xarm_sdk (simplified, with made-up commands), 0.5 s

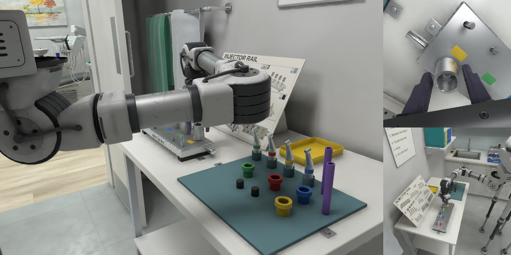R 706 157 69, 0 1 -100, -71 70 0, 45. Base. Camera 155 -544 370, 57 76 -32, 79 -61 -5
arm.set_servo_cartesian([706.0, 156.7, 68.6, 179.8, 0.2, -134.5])
arm.set_gripper_position(350)
base.move(0.0, 0.0, 0.0)

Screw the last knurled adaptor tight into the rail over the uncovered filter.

arm.set_servo_cartesian([706.1, 156.9, 68.8, 180.2, -0.3, -128.2])
arm.set_gripper_position(227)
base.move(-0.1, -0.1, 0.0)
